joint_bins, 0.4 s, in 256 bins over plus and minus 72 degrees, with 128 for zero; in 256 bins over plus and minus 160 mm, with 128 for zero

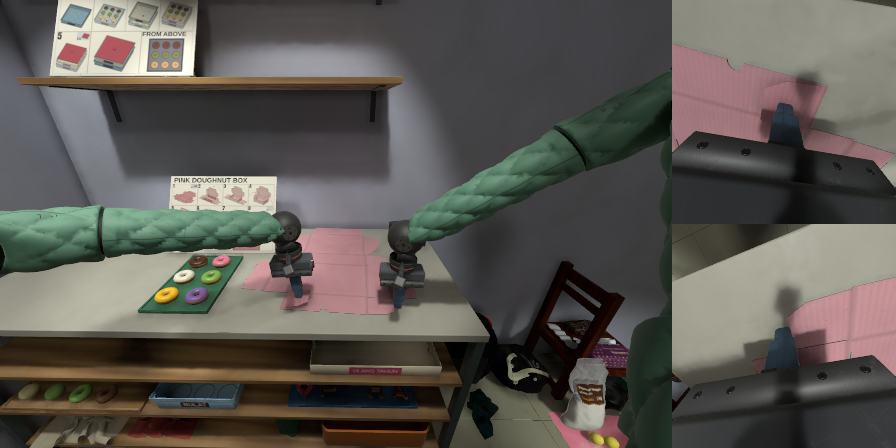R joints -31 130 8 127 104 -49 74, 580 -411 12, -1 -1 -100, 47 88 -1, 0. L joints 99 14 -104 96 102 -71 51, 714 -162 25, -6 -11 -99, 46 88 -12, 0. Torso joints 546. Base. Camera 145 -41 509, 84 -35 -42, -39 -92 0

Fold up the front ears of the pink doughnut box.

128 128 128 128 128 128 128 0 127 128 127 128 127 129 128 0 129 128 128 128
